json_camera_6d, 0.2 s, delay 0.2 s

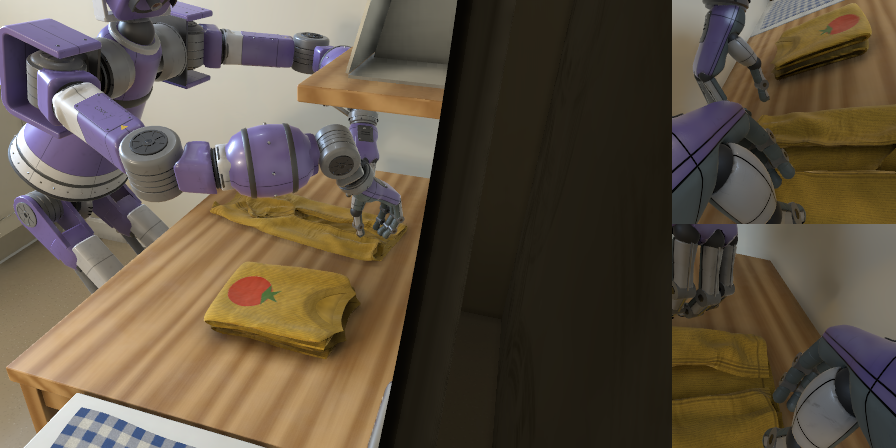R 66 8 1072, -10 81 58, 87 -21 44, 24, tips 15 27 124, 21 66 125, 4 66 125, -13 67 122. L 31 -81 1208, -17 87 47, -15 -49 86, 24, tips 15 -27 125, 21 -67 125, 4 -66 126, -13 -67 121. Base. Camera 592, 3 -87 -49
{"right": {"position": [0.066, 0.008, 1.072], "rotation": [-0.479, -0.552, 0.683, 0.873, -0.214, 0.439], "gripper": 0.024, "thumb": [0.015, 0.027, 0.124], "index": [0.021, 0.066, 0.125], "middle": [0.004, 0.066, 0.125], "ring": [-0.013, 0.067, 0.122]}, "left": {"position": [0.031, -0.081, 1.208], "rotation": [-0.974, -0.073, -0.213, -0.151, -0.490, 0.858], "gripper": 0.024, "thumb": [0.015, -0.027, 0.125], "index": [0.021, -0.067, 0.125], "middle": [0.004, -0.066, 0.126], "ring": [-0.013, -0.067, 0.121]}, "base": [0.000, 0.000, 0.000]}

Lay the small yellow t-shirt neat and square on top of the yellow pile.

{"right": {"position": [0.073, 0.010, 1.068], "rotation": [-0.300, -0.593, 0.747, 0.951, -0.121, 0.286], "gripper": 0.024, "thumb": [0.015, 0.027, 0.124], "index": [0.021, 0.066, 0.125], "middle": [0.004, 0.066, 0.125], "ring": [-0.013, 0.067, 0.122]}, "left": {"position": [0.068, -0.075, 1.199], "rotation": [-0.926, 0.016, -0.377, -0.340, -0.471, 0.814], "gripper": 0.024, "thumb": [0.015, -0.028, 0.125], "index": [0.021, -0.067, 0.125], "middle": [0.004, -0.066, 0.126], "ring": [-0.013, -0.067, 0.121]}, "base": [0.000, 0.000, 0.000]}
